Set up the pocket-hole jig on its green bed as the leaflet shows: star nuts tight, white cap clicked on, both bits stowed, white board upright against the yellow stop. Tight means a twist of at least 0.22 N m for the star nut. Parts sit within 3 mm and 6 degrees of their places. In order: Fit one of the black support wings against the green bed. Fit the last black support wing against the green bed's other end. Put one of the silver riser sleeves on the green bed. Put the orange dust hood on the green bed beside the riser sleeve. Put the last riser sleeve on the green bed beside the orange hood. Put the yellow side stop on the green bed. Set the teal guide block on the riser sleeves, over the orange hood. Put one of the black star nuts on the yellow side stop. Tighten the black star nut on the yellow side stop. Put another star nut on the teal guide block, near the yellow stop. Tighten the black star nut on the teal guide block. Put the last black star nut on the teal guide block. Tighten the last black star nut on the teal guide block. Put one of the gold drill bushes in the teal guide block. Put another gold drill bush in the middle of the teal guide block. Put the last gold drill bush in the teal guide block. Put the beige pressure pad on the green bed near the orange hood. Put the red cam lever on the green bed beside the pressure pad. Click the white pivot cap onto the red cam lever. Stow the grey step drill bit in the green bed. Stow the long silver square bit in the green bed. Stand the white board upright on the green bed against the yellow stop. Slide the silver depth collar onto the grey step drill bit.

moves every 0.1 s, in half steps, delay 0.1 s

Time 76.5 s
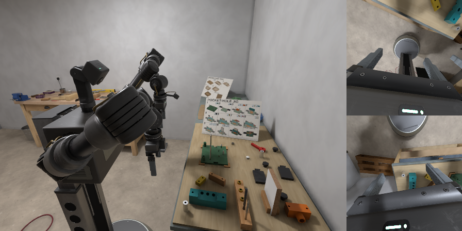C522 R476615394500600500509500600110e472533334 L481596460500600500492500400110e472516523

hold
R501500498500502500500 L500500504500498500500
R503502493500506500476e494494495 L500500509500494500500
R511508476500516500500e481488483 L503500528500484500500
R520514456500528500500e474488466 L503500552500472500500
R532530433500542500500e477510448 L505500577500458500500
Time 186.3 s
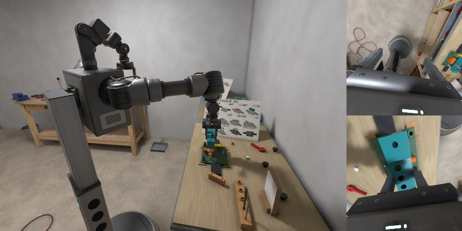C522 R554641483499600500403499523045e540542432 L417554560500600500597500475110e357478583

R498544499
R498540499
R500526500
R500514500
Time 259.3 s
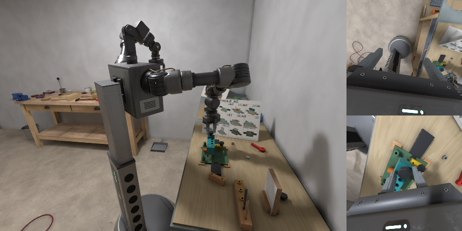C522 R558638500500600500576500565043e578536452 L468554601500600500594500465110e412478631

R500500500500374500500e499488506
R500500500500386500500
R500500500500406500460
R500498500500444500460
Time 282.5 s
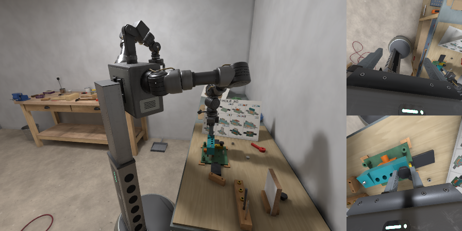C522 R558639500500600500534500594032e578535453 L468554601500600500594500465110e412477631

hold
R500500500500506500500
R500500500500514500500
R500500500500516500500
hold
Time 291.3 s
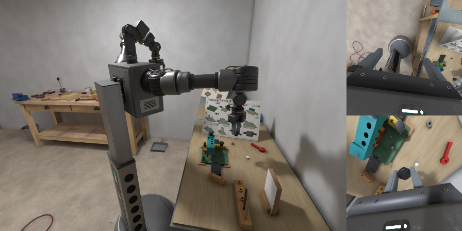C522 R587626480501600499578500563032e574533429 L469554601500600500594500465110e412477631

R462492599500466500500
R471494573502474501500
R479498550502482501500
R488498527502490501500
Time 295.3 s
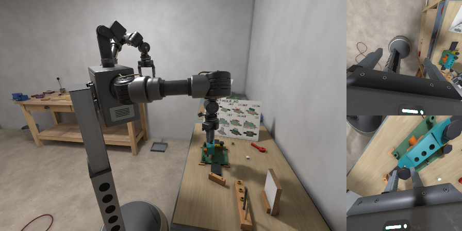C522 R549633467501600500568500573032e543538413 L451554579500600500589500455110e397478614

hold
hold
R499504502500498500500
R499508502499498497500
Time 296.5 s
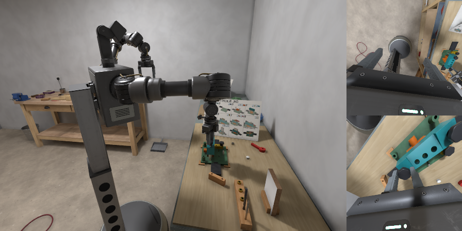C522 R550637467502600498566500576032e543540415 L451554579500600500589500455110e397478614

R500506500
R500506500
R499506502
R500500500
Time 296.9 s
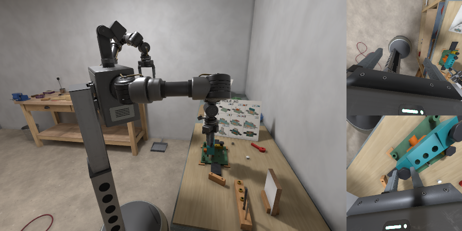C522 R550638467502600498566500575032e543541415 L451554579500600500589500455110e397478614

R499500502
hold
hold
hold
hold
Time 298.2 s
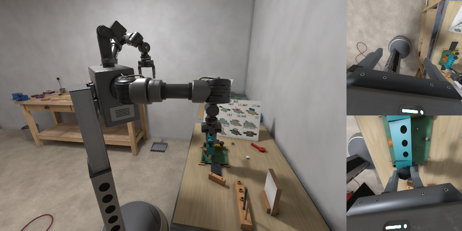C522 R551638467500600498595499469032e543544414 L451554579500600500589500455110e397478614

R499502502500552496500
R499502502500546496500e502492505
R499502502500544496500
R499502502499544497500
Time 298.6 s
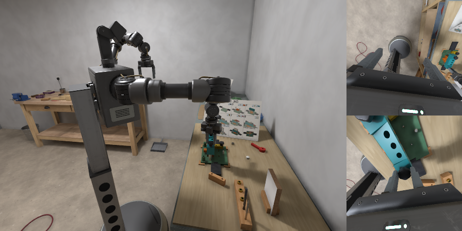C522 R551638467501600499581499442032e543543414 L451554579500600500589500455110e397478614

R499502502499544497500
R499502502499544497500
R499502502499544497500
R499502502499546497500
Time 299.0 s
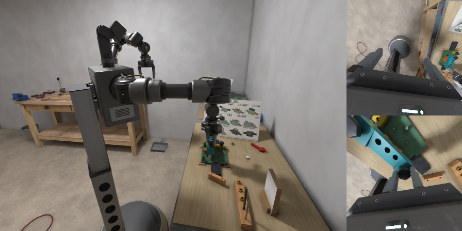C522 R551638467501600499562498421032e543544414 L451554579500600500589500455110e397478614

R499502502499546497500
R499502502499550497500e501496503 Le500500500
R500502500502576496500e502486505 Le501500498
R500502500502606496500
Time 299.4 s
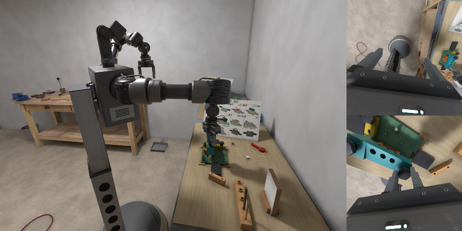C522 R551638467502600499525498403032e543544414 L451554579500600500589500455110e397478614

R498502499502626496500
R498502499501626498500e500506500
R498502499503602499500e503490503
R497502501503572499500
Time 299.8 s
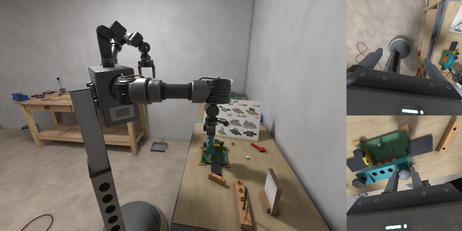C522 R551638467501600498459499409032e543543414 L451554579500600500589500455110e397478614

R499502502501550498500
R499502502503544499500
R499502502503544497500
R499502502503550497500
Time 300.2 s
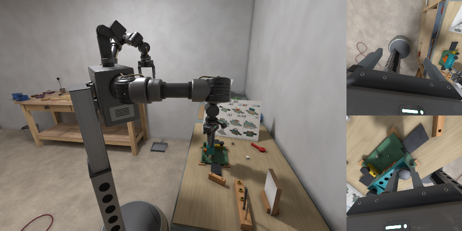C522 R551638466501600497433499426032e543544414 L451554579500600500589500455110e397478614

R497502501503576497500
R497502501504602495500e500494496
R497502501504594495500
R497502501502570495500
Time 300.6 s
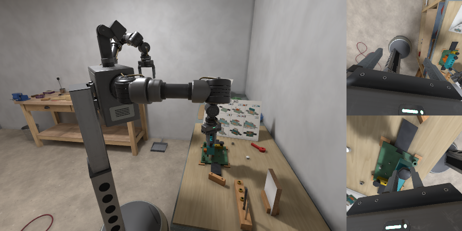C522 R551638466500600498403500477032e543543414 L451554579500600500589500455110e398478614

R499502502502550496500
R499502502502544496500
R499502502502544496500e499502497 Le500502500
R499502502502550496500
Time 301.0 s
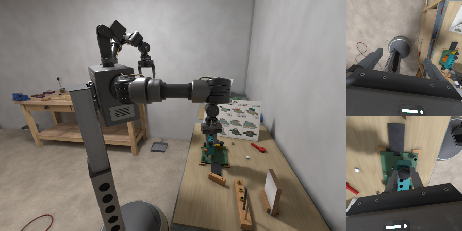C522 R550638466500600498400500506032e543544413 L451554579500600500589500455110e398478614

R497502503502576495500
R497502503502606495500e502496501
R497502503502624495500
R497502503500628496500e500500504 Le498500499
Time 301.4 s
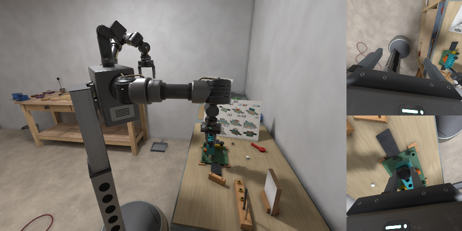C522 R550638466501600499426501567032e543544413 L451554579500600500589500455110e397478614

R498502504500616496500
R498502504500596496500
R498502504499558497500
R499502502
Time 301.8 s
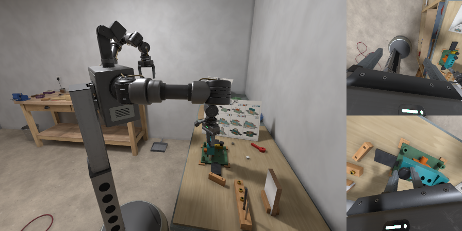C522 R550638467502600499470502595032e543546413 L451554579500600500589500455110e397478614

R499502502500506500500
hold
hold
R500500500
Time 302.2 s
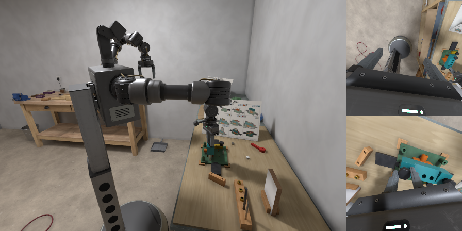C522 R550638467502600499472502596032e543546413 L451554579500600500589500455110e397478614

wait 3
R499500502500468500511
R499502502497436501500
R499502502497400501500
R499502502497380503500e502488510
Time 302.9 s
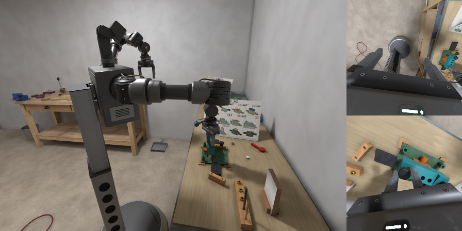C522 R550638467502600499449502586040e543545413 L451554579500600500589500455110e397478614

R500500500497370503500
R500500500497368501500e504480506
R498500499499368502500
R500498500499368502500
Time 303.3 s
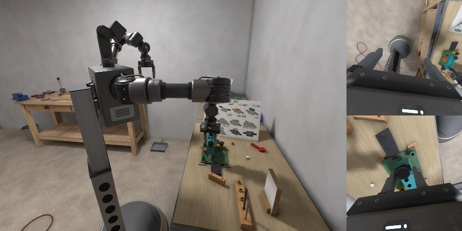C522 R550638467502600498400502509043e543542414 L451554579500600500589500455110e397478614

R500498500497368503500e502486505
R500500500497368503500
R500500500497366503500e501482512
R500500500497368501500
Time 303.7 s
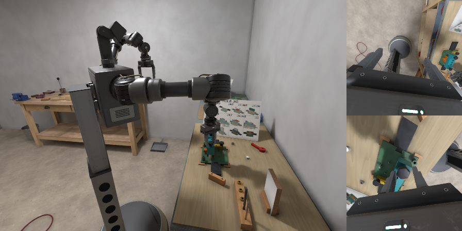C522 R550638467501600498428499431043e543540415 L451554579500600500589500455110e397478614

R500498500499368502500e500478509
R498500499499368502500
R500500500498368504500
R500500500497370501500
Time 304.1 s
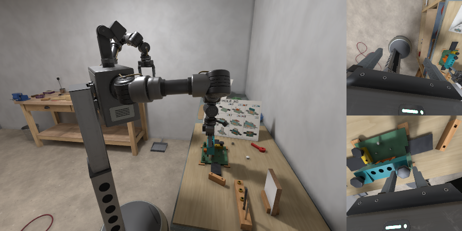C522 R550638467502600498496498400043e543536417 L451554579500600500589500455110e397478614

R500500500497370501500e500498500
R500500500497370501500
R500500500498368504500
R500500500498368504500e500502500
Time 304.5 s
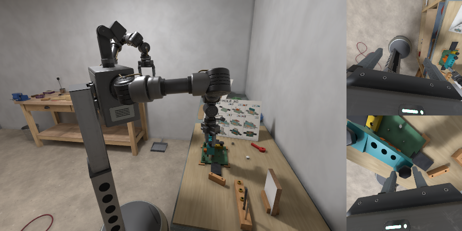C522 R550638467502600498579497439043e543536417 L451554579500600500589500455110e397478614

R501500498497368503500
R501500498497368501500
R500500500497366501500e500502500
R499498502498372504500
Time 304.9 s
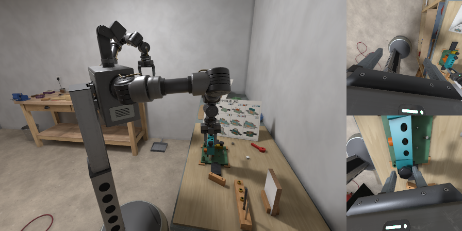C522 R550638467502600498599498510043e543535417 L451554579500600500589500455110e397478614

R498500499498386504500
R500500500499406502460
R500500500500442500460
R500498500500482500460
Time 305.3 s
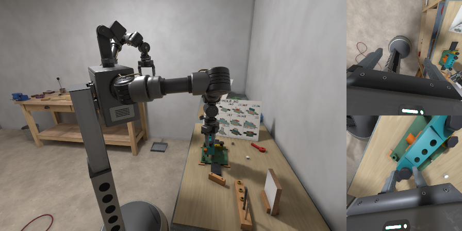C522 R550638467502600498569500572043e543535418 L451554579500600500589500455110e397478614

R500500500500528500500
R497500497500564500467
R497500497501598498500
R497500497501620498500
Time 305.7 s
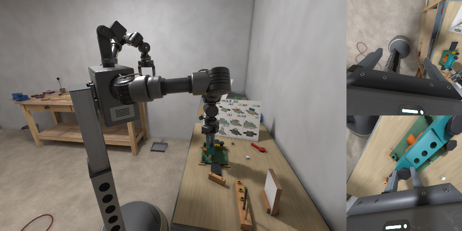C522 R550638467502600498587499549032e543536417 L451554580500600500589500455110e397478614

R497500497503632497500
R495500496503630497500e498514490
R495500496502604496500
R493500497499572497500
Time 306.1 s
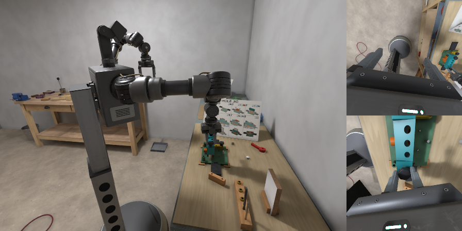C522 R551638467501600499596499472032e543539415 L451554579500600500589500455110e397478614

R493500497499550497500
R493500497499546497500
R493500497499546497500
R493500497499550497500
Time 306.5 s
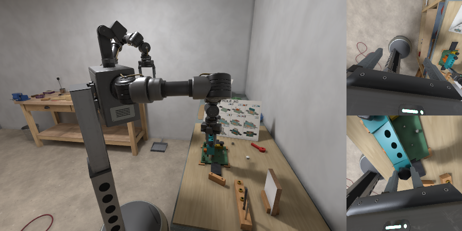C522 R551638467501600499585499447032e543540415 L451554579500600500589500455110e397478614

R491500496499576497500
R491500496499602497500
R491500496498596499500
R490500498498570499500e502506505
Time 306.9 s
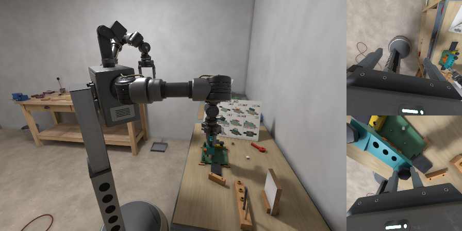C522 R551638467502600499547498412032e543543413 L451554579500600500589500455110e397478614

R490500498500552500500e503502503
R489500500500546500500
R489500500499546502500
R489500500499550502500
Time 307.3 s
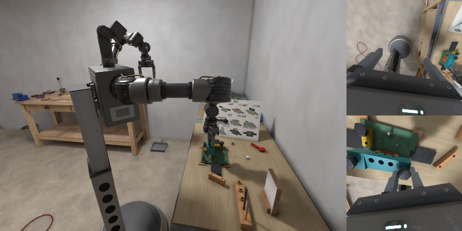C522 R551638467503600499510498401032e543543413 L451554579500600500589500455110e397478614

R489500500502576501500
R489500500502602501500
R488500501502596501500e500506500
R490500502502572501500e502492505
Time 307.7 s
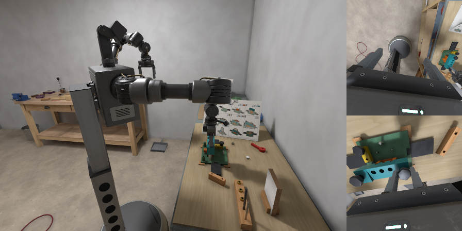C522 R551638467502600497457499410032e543545413 L451554579500600500589500455110e397478614

R490500502502550501500e502486505
R490500502504544500500e503496499
R490500502504544500500e501502494
R490500502504550500500
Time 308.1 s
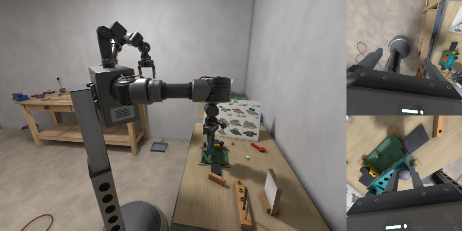C522 R551638466502600497434499425032e543543414 L451554579500600500589500455110e397478614

R489500504504576500500
R491500505505608498500e500510496
R491500505503628497500e500498500
R491500505503634497500e501496503
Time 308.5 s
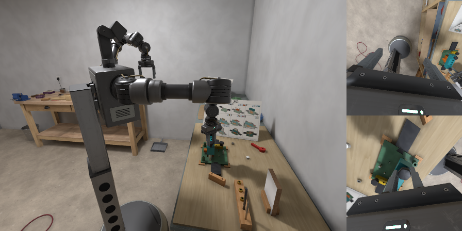C522 R551638466501600497405501470032e543544414 L451554579500600500589500455110e397478614

R494500504504634495500e501504498
R494500504504632495500e500504496
R496500505504634495500e501500498
R496500505502630495500
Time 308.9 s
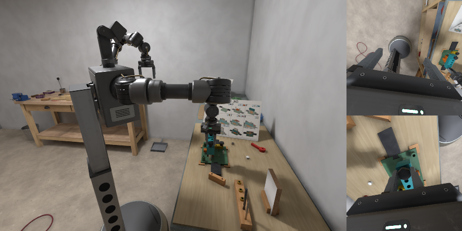C522 R550639466501600498421502562032e543544413 L451554579500600500589500455110e397478614

R497500503502618496500
R497500503502596496500e500506500
R499500502501560498500
hold
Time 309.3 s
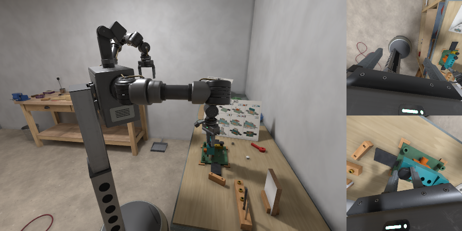C522 R550639467502600498471502596032e543545413 L451554579500600500589500455110e397478614

R499500502500506500500
hold
hold
R499500502500468500511
